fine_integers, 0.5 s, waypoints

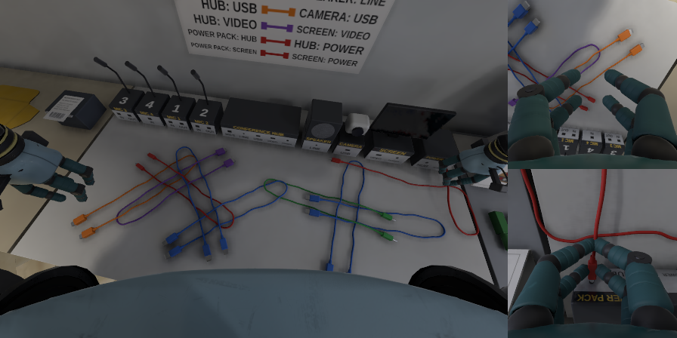R 394 -578 40, 6 -1 -100, 17 99 0, 0, tips 19 -3 129, 19 7 131, -19 10 131, -19 -11 130. L 289 369 191, 0 0 -100, 0 100 0, 27, tips 19 22 131, 19 -21 131, -19 -21 131, -19 21 131. Base. Head 0 60. Camera 118 -1 569, 50 0 -87, 0 -100 0
39360,-57843,3963,2599,30709,-109,0,1902,-286,12945,1857,683,13068,-1857,1026,13051,-1857,-1063,13043,28853,36922,19145,-17,-31392,-63,2677,1857,2152,13132,1857,-2145,13101,-1857,-2147,13101,-1857,2146,13101,0,0,0,-9,10490

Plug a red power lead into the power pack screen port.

40557,-58061,3975,2599,30701,-120,0,1877,2673,10721,1857,-3643,9074,-1857,-3369,9272,-1857,3267,9358,28808,36949,19148,-18,-31392,-53,2734,1857,2174,13137,1857,-2188,13152,-1857,-2188,13152,-1857,2186,13151,-11,3,-6,-9,10471
